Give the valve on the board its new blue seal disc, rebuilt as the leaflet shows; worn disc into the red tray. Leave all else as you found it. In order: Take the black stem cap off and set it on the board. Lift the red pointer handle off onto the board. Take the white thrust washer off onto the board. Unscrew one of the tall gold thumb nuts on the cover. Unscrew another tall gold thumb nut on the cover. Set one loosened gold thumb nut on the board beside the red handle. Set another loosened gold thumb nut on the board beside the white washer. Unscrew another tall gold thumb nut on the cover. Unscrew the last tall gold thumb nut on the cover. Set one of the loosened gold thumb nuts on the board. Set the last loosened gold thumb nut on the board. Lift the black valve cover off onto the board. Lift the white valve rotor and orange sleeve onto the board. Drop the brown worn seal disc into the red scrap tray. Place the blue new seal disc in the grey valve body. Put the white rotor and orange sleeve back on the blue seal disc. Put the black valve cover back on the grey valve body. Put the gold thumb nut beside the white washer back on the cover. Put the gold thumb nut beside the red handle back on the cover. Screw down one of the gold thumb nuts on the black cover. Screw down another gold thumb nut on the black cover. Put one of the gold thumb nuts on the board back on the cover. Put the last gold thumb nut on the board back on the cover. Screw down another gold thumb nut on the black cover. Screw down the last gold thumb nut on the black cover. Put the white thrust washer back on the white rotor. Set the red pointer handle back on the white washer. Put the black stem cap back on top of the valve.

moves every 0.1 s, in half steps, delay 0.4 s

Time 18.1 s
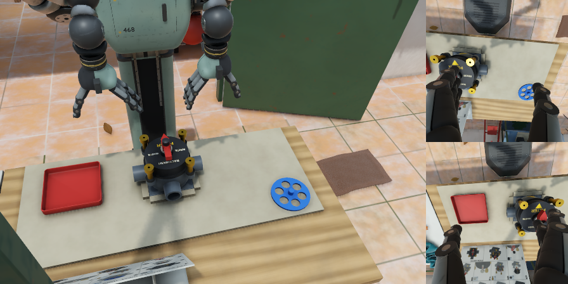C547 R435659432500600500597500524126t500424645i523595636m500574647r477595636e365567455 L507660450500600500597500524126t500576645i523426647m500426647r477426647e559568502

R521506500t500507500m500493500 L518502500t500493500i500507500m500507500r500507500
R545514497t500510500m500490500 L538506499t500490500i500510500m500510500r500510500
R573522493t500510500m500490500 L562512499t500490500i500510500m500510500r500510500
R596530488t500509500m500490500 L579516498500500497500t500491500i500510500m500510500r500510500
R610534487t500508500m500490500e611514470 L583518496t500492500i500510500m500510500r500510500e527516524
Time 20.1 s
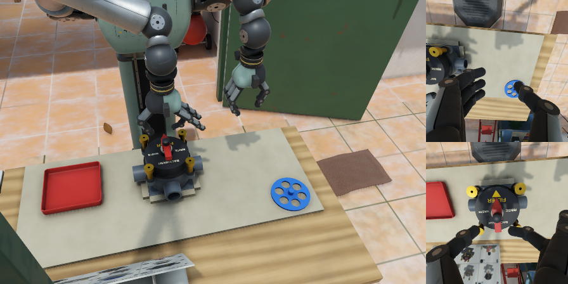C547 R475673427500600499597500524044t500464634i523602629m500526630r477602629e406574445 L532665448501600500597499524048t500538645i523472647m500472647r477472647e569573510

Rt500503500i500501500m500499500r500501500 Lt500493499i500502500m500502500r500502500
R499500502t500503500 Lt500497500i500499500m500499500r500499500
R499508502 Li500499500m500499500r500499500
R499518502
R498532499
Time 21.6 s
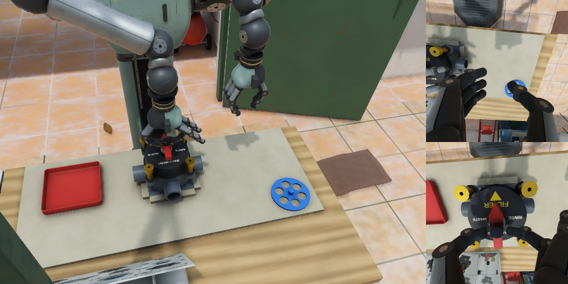C547 R475686426500600500597501524030t500475629i523603629m500522630r477603629e408582441 L531665448501600500597499524037t500528645i523473646m500473646r477473646e569573510

Rt500504499m500495500
R499498502
Rt500505499m500495500 L496498502
Rt500504500m500495500
Rm500495500
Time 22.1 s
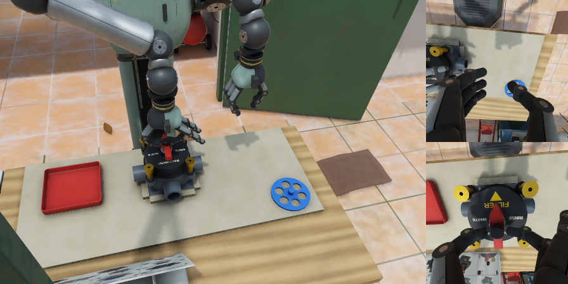C547 R475686426500600499597500524029t500475629i523603629m500522630r477603629e408582441 L531665448501600500597499525037t500528645i523473646m500473646r477473646e569573510

Rt500500501m500501500
Rt500506496i500497503m500487493r500497503
Rt500514491i500494505m500475483r500494505
Rt500520486i500494505m500468474r500494505
R496492502i500494505m500470476r500494505
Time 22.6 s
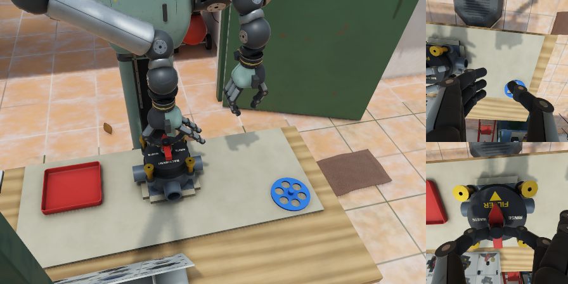C547 R475686426500600499597500524019t500480629i523603629m500517631r477603629e408582441 L531665448501600500597499525037t500528645i523473646m500473646r477473646e569573510

R496484502t500521486i500494505m500468475r500494505
R496472502i500493505r500493505e499484510
R496464502i500493505m500467474r500493505e499478513 L496498502
R490462496i500493504m500467473r500493504 L483500495
R479464487i500493504r500493504 L462502488
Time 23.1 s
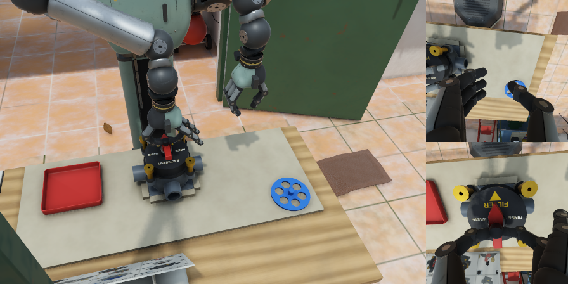C547 R475685426500600499597500524016t500482628i523596635m500515630r477596635e408581441 L531665448501600500597499525037t500528645i523473646m500473646r477473646e569573510

R457472467i500494504r500494504 L433506476500502500500
R431482448i500493503r500493503 L407510466
R406492431e439498497 L387512459e429494424
R394502423i500498501r500498501e436502497 L380512455e417496422
R396514422i500497501r500497501e435524486 L377512455e411504422
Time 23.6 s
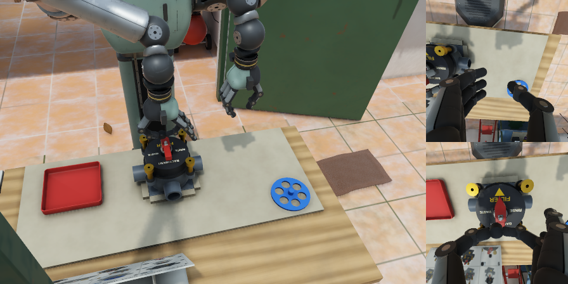C547 R472677424500600499597500525016t500482628i523586641m500515631r477586641e405576443 L526665446501600500597499525037t500528645i523473646m500473646r477473646e567573507

R400530423500502500500e438544477 L378514457e407510427
R406552428e446562471 L390512459e408512438
R414570435500500500500e453574469 L401510464
R424588441e465580470 L425508474
R433600449e474584472 L454506486
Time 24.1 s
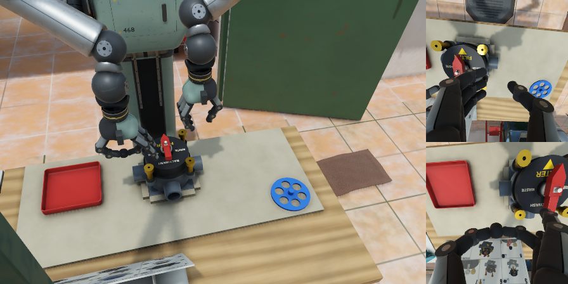C547 R447678404500600500597500524015t500482628i523579644m500515631r477579644e388577442 L495669434501600501597499524037t500528645i523473646m500473646r477473646e547572487

R446602458498500499500e479586476 L481500494497502500500
R455602466498500496500e477594480
R467594477499500492500
R482582487502500489500
R491566495501502490500
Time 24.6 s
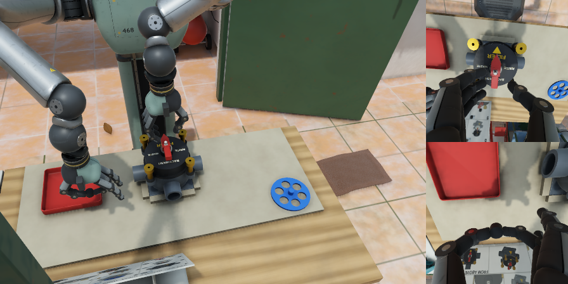C547 R423703386501600501597499524015t500482628i523577645m500515631r477577645e374601433 L474672426501600500597499523037t500528645i523473646m500473646r477473646e527575475

R499546502499502492500
R503526503
R503514503
hold
hold
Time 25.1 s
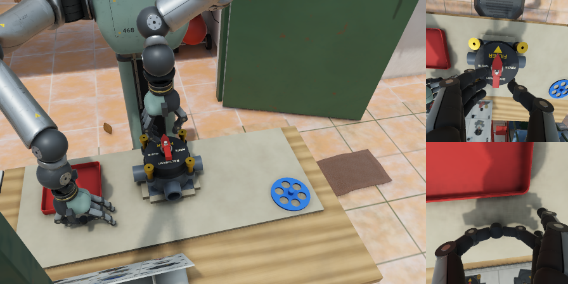C547 R418724382509600502597491523015t500482628i523577645m500515631r477577645e369617432 L474671426501600500597499523037t500528645i523473646m500473646r477473646e527575475

hold
hold
hold
L505500504
L507500504
hold
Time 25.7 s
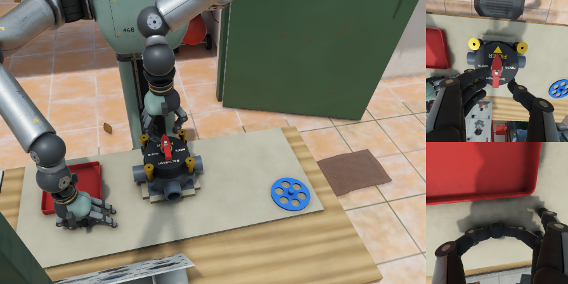C547 R418726382510599502597490523015t500482628i523578645m500515631r477578645e369618432 L474671426501600500597499523037t500528645i523473646m500473646r477473646e527575475

hold
L500498503
Rt500518489m500471477
Rt500508496m500486492 L499506504
R503502503t500499500m500499500 L496516505
Rm500501500 L495530506500498500500
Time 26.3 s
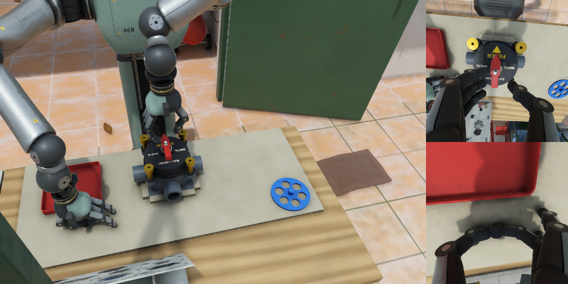C547 R418726382510599502597490523015t500482628i523578645m500515631r477578645e369618432 L475672426501600500597499523037t500528645i523473646m500473646r477473646e528575475

Rt500499500 L498542506
R502502504500500503500t500499500 L499546504
Rt500498500i500502499m500502500r500502499 L500546503
Rt500494500i500507497m500506499r500507497 L502532501
Rt500493500i500510495m500508499r500510495 L503518503
